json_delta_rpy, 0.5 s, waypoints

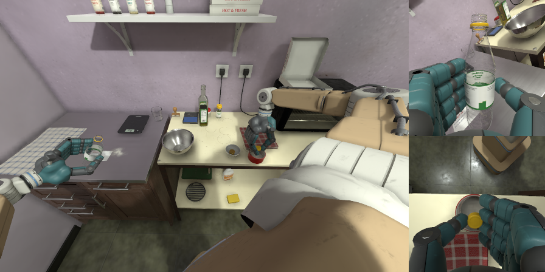R 262 -632 82, -18 18 -97, 70 71 0, 19, tips 0 -30 180, 43 15 183, 14 15 183, -14 15 183, -43 15 183. L 750 8 142, 34 -90 -26, -84 -16 -53, 51, tips 0 45 179, 43 -32 183, 14 -32 183, -14 -32 183, -43 -32 183. Camera 80 -63 641, 53 -51 -68, -69 -72 0

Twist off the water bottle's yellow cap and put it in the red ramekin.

{"right": {"position": {"x": -0.9, "y": -0.1, "z": 2.1}, "grip": 0.15, "thumb": {"thumb_x": 0.0, "thumb_y": -2.4, "thumb_z": 0.5}, "index": {"index_x": 0.0, "index_y": 2.1, "index_z": 0.0}, "middle": {"middle_x": 0.0, "middle_y": 2.1, "middle_z": 0.0}, "ring": {"ring_x": 0.0, "ring_y": 2.1, "ring_z": 0.0}, "little": {"little_x": 0.0, "little_y": 2.1, "little_z": 0.0}}, "left": {"position": {"x": 0.6, "y": 0.1, "z": -0.2}, "rotation": {"roll": -0.1, "pitch": 0.0, "yaw": 0.0}, "grip": 0.23, "thumb": {"thumb_x": 0.0, "thumb_y": -23.8, "thumb_z": -5.6}, "index": {"index_x": 0.0, "index_y": 9.9, "index_z": -2.7}, "middle": {"middle_x": 0.0, "middle_y": 10.6, "middle_z": -2.5}, "ring": {"ring_x": 0.0, "ring_y": 10.6, "ring_z": -2.5}, "little": {"little_x": 0.0, "little_y": 10.6, "little_z": -2.5}}}
